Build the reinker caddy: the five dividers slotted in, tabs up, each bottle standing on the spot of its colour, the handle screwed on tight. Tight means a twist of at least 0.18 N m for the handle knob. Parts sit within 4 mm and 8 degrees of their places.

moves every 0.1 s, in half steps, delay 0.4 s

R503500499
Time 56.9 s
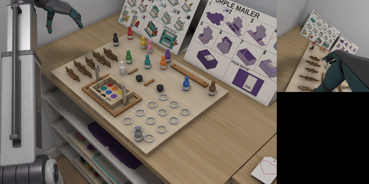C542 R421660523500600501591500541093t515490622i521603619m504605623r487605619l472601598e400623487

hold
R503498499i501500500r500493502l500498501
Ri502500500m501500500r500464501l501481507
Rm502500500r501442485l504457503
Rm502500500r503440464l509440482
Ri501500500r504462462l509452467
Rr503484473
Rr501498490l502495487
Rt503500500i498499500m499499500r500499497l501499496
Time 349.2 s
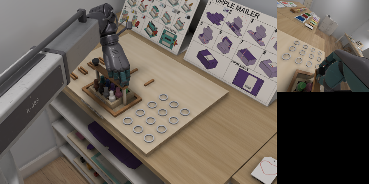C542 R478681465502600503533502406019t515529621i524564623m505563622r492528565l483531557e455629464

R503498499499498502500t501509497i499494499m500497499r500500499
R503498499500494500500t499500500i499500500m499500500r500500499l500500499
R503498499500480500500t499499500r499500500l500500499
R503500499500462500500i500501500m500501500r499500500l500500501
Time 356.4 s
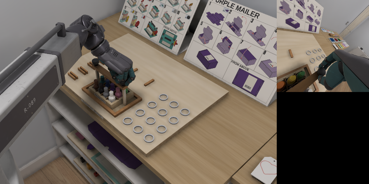C542 R477681466502600502593499463019t510530621i524563623m507564623r492528564l483531556e443630446

R503500499500502500500t517525490
hold
Rt516522492i497489497m498490496
Rt514518493i497491497m499492496
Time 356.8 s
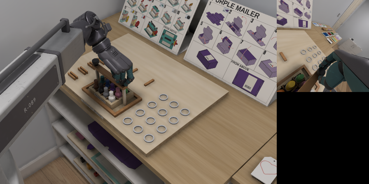C542 R477681465502600502585500447018t509530621i524563623m507564623r492528564l483531556e445630451

Rt512515495i498493498m499494497
Rt505506499i499496499m500498499r500500499
Rt500499500i500499500m501500500r500500501l501500500
Ri499500500m501500500r499500500l500500499
Rt500499500i499500500m501501500r500500499l499500500
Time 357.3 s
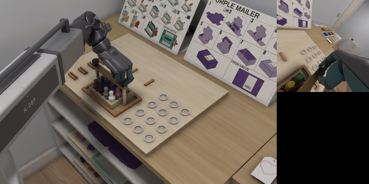C542 R477681465502600502585499447018t510530622i525563623m506563622r492528564l483531556e445630452

Ri500501500m500501500r500500499l500500501
Rt501498500i500502500m500502500r500500501
Rt503495500i500507500m500506500r500500503l500500502
Rt504493500i499509500m500510500r500501505l500499506
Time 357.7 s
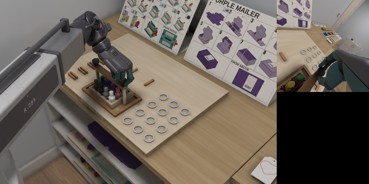C542 R478681465502600502584499447022t509528622i525564623m507565622r492528565l483531556e445630452

Rt504495500i499507500m500507500r500501505l500500509
Rt503498500i499503500m500503500l500500508
Rt502501500m500499500r499502505l500501507
Rr499502505l500501506
Rr500501503
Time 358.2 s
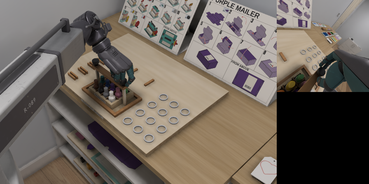C542 R477681465502600502584499446033t512523622i525571623m507571623r492529568l483531558e445630452

Rr500501502
Rr500500501l500501502
Rr500500501
Ri500498500
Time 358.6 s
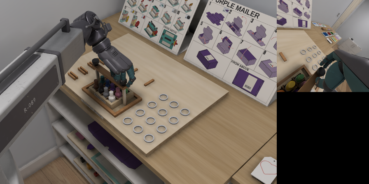C542 R477681465502600502584499446037t515522622i524574623m507573623r491531575l482531567e445630452

Rt500504500i500494500m500496500
Rt500508500i500491500m500493500
Rt500510500m500490500
Rt500504500i500493499m500496500
Rt500498500i500497500m500496500
Rt501511496i499492498m499495498r500500498l501500499
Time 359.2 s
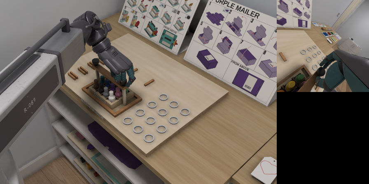C542 R477681465502600502584499446031t515524622i524570623m507571623r491531578l482532570e445630452

Rt503526489i498486496m499488495r500499496l501499497
Rt505538481i497480493m499483491l502499496
R503500499499512502500i497480494r500499496l502499496
R503500499501528503500i496480494r500499496l502500496
R503498499502526501500r500499496l501499496
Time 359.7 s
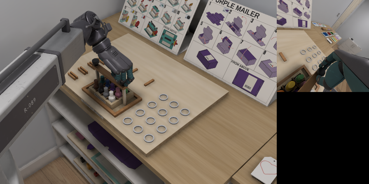C542 R478682465502600502584499446021t515528622i524564623m506564623r491531577l482532570e445630452

R503500499500514500500t507535482m498483492r500499496l501499496
R503500499499516502500t508533483i496482494r500499496l501499496
R501500496499528502500t509530487i497484495m499485494r500499496
R501500496500536500500t509527489i497485496m501487495r500499496l500500498
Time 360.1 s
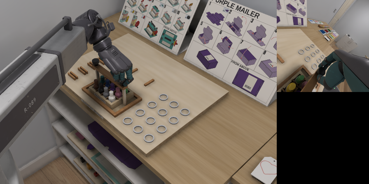C542 R477682466501600502577500437019t513530621i525562623m507564622r492530573l483531564e446630454

R503500497499538502500r500499496
R503500499501540503500t511525490i497487497m500488495r500500496l500501499
R501500498501540503500t513523492i498490498m499490496l500501499
R499500497499540502500t516519493i498493498m499491496r500500497l500501499
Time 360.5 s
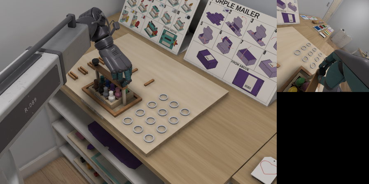C542 R477682466502600502567500426018t510530621i524562623m505564622r492529569l484530559e448630458

R499500497499540502500t516517494i498495499m499492497r500500497
R501502498499528502500t515516495m500490497
R501502498t509520492i498493498m500486494l501500501
Rt501526488i498488496m499480491r500501499
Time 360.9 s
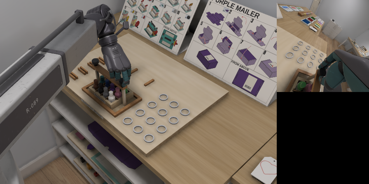C542 R478681466502600502544501410018t507530621i524560622m506565623r492528566l483531557e453630463

R498502499502502501500t497524489i498487496m499478490
Rt496525487i498486495m500481492
Rt495518491i498487495m500482493
Rt494513494i498490496m499485495r499500498
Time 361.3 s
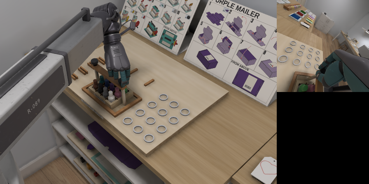C542 R478681465501600501530501404010t524537619i523557622m506566622r492528564l483531557e458630466

Rt495507497i498493497m499487496l501500500
Rt494502499i499497499m499491497r499500501l500500502
Rt492490503i500507501m499500499r499501505l500501508
Rt490479505i501513502m500508500r500501506l500501512
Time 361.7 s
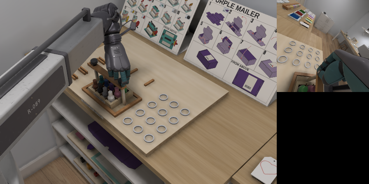C542 R478681465501600501528501404000t525545617i524555621m506563622r492529564l483531557e458630466

Rt490477505i501513501m500509500r500502511l500500507
Rt488476504i500512501m500509500l500500504
Rt490486500i500507500m500504500l500501502
Rt498497500m500501500l500501505
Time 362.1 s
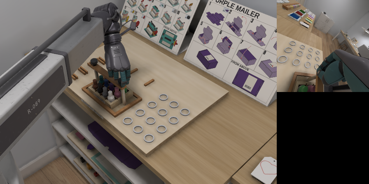C542 R478681465501600501528501404003t525543617i523559622m506565623r492529568l483531561e458630466

Rt501503500i500501500m500499500l500501504
Rt503505500
hold
hold
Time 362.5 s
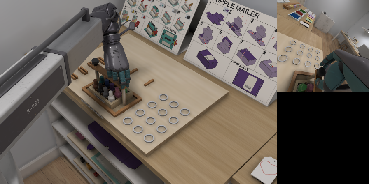C542 R477682465501600502529501404041t512517622i524573623m506574623r492531577l482532567e458630466

Rt500499500i500502500m500502500
Rt500495500i500505500m500505500
Rt500492500i500508500m500508500
Rt500490500i500510500m500510500
Rt500489500i500511500m500511500
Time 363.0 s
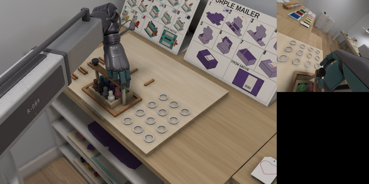C542 R478682465501600502529501404037t515522622i524573623m506573623r492531578l482532570e458630466

Rt500488500i500511499m500511500
Rt500488500i500510498m500511500
Rt500489500i500510498m500511500
Rt500489500i500510498m500511500
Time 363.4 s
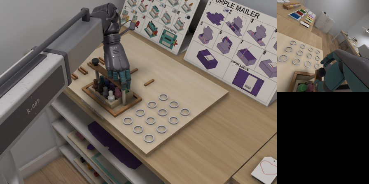C542 R478682465501600502529501404056t515513622i524583623m506583623r492531578l482532570e458630466

Rt500490500i500509498m500510500
Rm500506500
hold
hold
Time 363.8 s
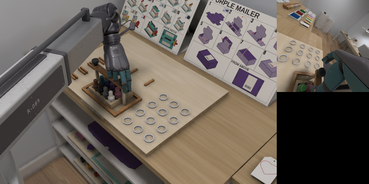C542 R478682465501600502529501404084t515498622i524597621m506597623r492531578l482532570e458630466

hold
R503498499
R503486499503500499500
R501468498505500498500
R496448488508500495500
R490434475514500492500
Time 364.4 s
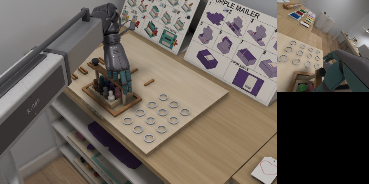C542 R478682465501600502529501404093t515490622i524603619m506605623r492531578l482532570e458630466

R478432456516500491500
R469436439518500492500
R466440432519500490500
R468444432516500491500
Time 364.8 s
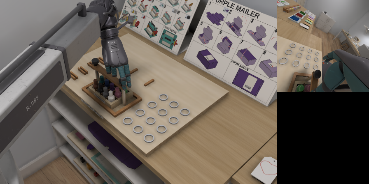C542 R477673464504600507529505404093t515490622i524603619m506605623r492531578l482532570e456624463

R474456445514500492500
R482468461510500495500
R493484480
hold
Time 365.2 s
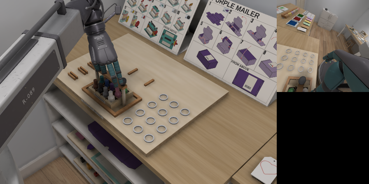C542 R470660452511597520530516406093t515490622i524603619m506605623r492531578l482532570e447611445

R503500499
R503500499500500500500
hold
hold
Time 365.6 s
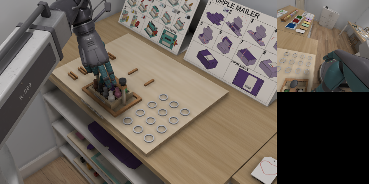C542 R467654445514595526531521407093t515490622i524603619m506605623r492531578l482532570e441605433

hold
hold
hold
hold
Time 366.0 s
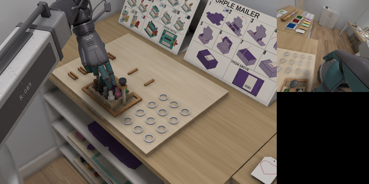C542 R467654445514595526531521407093t515490622i524603619m506605623r492531578l482532570e441605433

hold
hold
hold
hold
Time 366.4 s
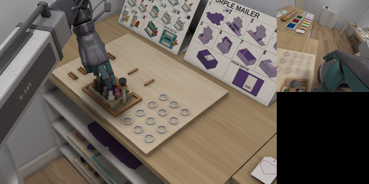C542 R467654445514595526531521407093t515490622i524603619m506605623r492531578l482532570e441605433

hold
hold
hold
hold
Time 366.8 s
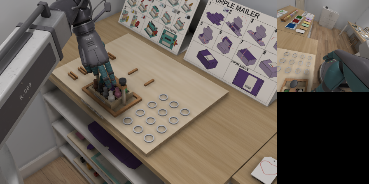C542 R467654445514595526531521407093t515490622i524603619m506605623r492531578l482532570e441605433

done
